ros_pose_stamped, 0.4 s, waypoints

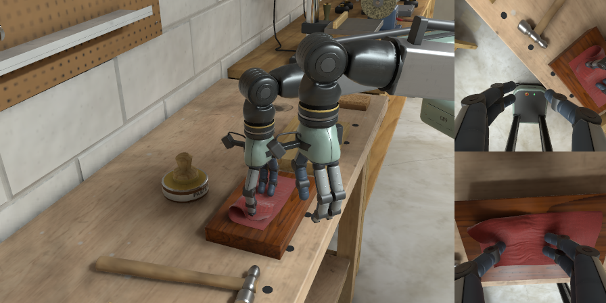R 641 -173 53, 0 -1 -100, -71 -71 1, 60, tips 0 -49 145, 12 30 146, -12 27 146. L 633 30 161, 1 0 -100, 0 -100 0, 46, tips 0 32 146, 12 -31 147, -12 -31 147. Camera 969 612 615, -28 -84 -47, -94 34 -5
right_pose: {position: {x: 0.6413, y: -0.1731, z: 0.0527}, orientation: {x: 0.924, y: -0.382, z: 0.000, w: 0.006}}
right_gripper: {position: 0.0603}
right_thumb: {thumb_x: 0.0000, thumb_y: -0.0487, thumb_z: 0.1455}
right_index: {index_x: 0.0115, index_y: 0.0304, index_z: 0.1463}
right_middle: {middle_x: -0.0115, middle_y: 0.0271, middle_z: 0.1459}
left_pose: {position: {x: 0.6326, y: 0.0302, z: 0.1615}, orientation: {x: 1.000, y: -0.001, z: 0.007, w: 0.002}}
left_gripper: {position: 0.0461}
left_thumb: {thumb_x: 0.0000, thumb_y: 0.0321, thumb_z: 0.1457}
left_index: {index_x: 0.0115, index_y: -0.0309, index_z: 0.1468}
left_middle: {middle_x: -0.0115, middle_y: -0.0313, middle_z: 0.1469}

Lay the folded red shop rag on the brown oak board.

right_pose: {position: {x: 0.6408, y: -0.1731, z: 0.0502}, orientation: {x: 0.924, y: -0.382, z: 0.000, w: 0.005}}
right_gripper: {position: 0.0738}
right_thumb: {thumb_x: 0.0000, thumb_y: -0.0601, thumb_z: 0.1458}
right_index: {index_x: 0.0115, index_y: 0.0314, index_z: 0.1464}
right_middle: {middle_x: -0.0115, middle_y: 0.0299, middle_z: 0.1466}
left_pose: {position: {x: 0.6323, y: 0.0308, z: 0.1614}, orientation: {x: 1.000, y: -0.001, z: 0.006, w: 0.002}}
left_gripper: {position: 0.0466}
left_thumb: {thumb_x: 0.0000, thumb_y: 0.0320, thumb_z: 0.1457}
left_index: {index_x: 0.0115, index_y: -0.0310, index_z: 0.1467}
left_middle: {middle_x: -0.0115, middle_y: -0.0307, middle_z: 0.1466}
